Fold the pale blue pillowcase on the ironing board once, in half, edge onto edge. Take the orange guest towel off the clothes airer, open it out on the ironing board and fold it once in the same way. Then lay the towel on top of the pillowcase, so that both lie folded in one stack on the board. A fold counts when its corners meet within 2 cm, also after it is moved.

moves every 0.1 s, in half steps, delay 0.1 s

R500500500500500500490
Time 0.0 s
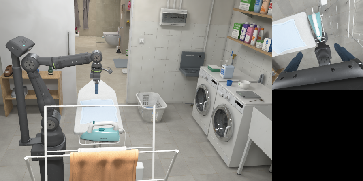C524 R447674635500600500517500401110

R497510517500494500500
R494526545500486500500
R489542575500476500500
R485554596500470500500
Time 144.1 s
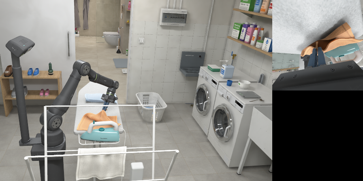C524 R449746706473579446590500455006

R454436441524510485500
R448446439527512482500
R444462431531514481500
R444478431533514479500
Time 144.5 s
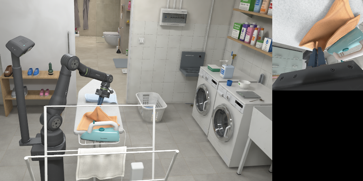C524 R440734694480591463586498448006

R440494427534514478500
R441510429533514479500
R443530430531514481500
R450548437526512483500
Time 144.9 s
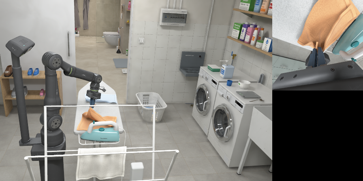C524 R428734679492599487580499440006

R455566449519508487500
R464578457513506493500
R474576467
R482562476
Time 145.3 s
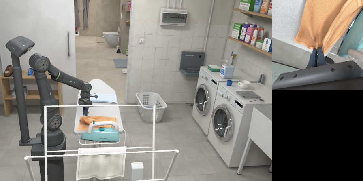C524 R419748669499600500577500436006

R490536487500500500500
hold
hold
hold
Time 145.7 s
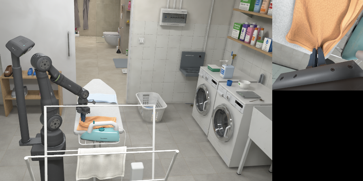C524 R417755666500600500577500436006

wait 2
R500502500500500500540
R500502500500500500540
R500500500500500500540
R499498501500502500540
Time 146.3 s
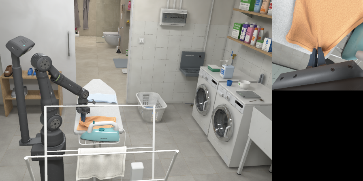C524 R417755666500600500577500436010

R500500500500502500529
R500500500
hold
hold
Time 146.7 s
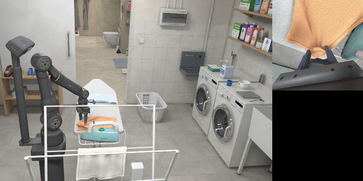C524 R417755666500600500576500435050

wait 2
R500472500
R501442504500498500500
R503418520501492499500
R507412544500486500500
